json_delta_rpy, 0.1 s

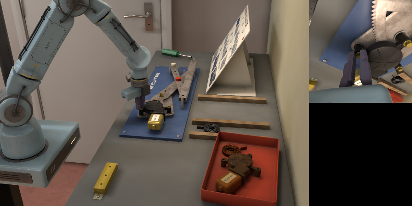R 433 256 52, 0 0 -100, 59 81 0, 9. Base. Camera 769 -1006 727, -19 87 -46, 98 20 -4

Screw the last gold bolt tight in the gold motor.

{"arm": {"grip": 0.27}}
